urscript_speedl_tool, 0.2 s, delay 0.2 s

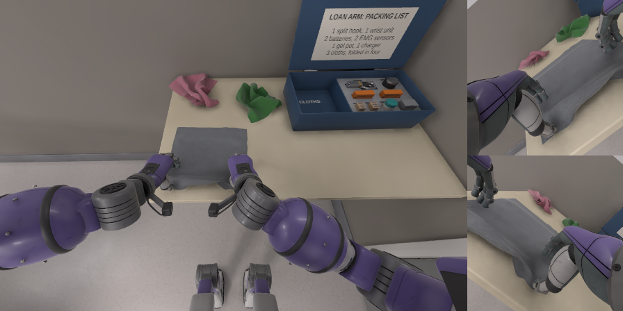R 6 504 217, -3 99 17, -13 -17 98, 52, tips 15 12 124, 21 79 125, 4 80 125, -12 79 121. L -186 503 218, 2 98 17, -10 17 -98, 51, tips 15 -14 124, 21 -80 126, 4 -80 126, -13 -80 122. Base. Head 0 60. Camera 1286, 0 87 50, 100 0 0

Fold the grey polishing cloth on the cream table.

speedl(in_tool([-0.007, 0.016, -0.050, 0.06, 0.01, 0.00]), a=5) # right
rq_move(121) # right
set_thumb([0.000, 0.009, 0.001]) # right
set_index([0.000, 0.000, 0.000]) # right
set_middle([0.000, 0.000, 0.000]) # right
set_ring([0.000, 0.000, 0.000]) # right
speedl(in_tool([-0.007, -0.015, -0.051, -0.07, -0.03, 0.00]), a=5) # left
rq_move(122) # left
set_thumb([0.000, 0.000, 0.000]) # left
set_index([0.000, 0.000, 0.000]) # left
set_middle([0.000, 0.000, 0.000]) # left
set_ring([0.000, 0.000, 0.000]) # left
set_base([0.000, 0.000, 0.00])
set_head([0.00, 0.00])
